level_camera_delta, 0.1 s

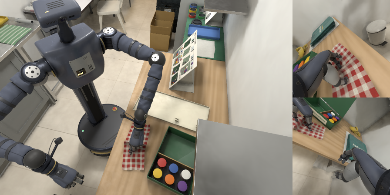R -335 866 166, 1 100 0, 92 -1 -39, 35, tips 15 22 125, 23 72 125, 6 72 126, -10 40 66, -21 39 60. L -71 987 369, 0 100 0, 25 0 97, 54, tips 15 -12 124, 23 -102 126, 6 -61 125, -10 -40 66, -21 -39 60. Base. Camera 1002, 0 81 59, 100 0 0

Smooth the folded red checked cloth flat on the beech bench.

R500500500t500500500i500500500m500500500r500500500l500500500 L500502501500500500499t500501500i500498499m500504500r500500500l500500500 B500500500
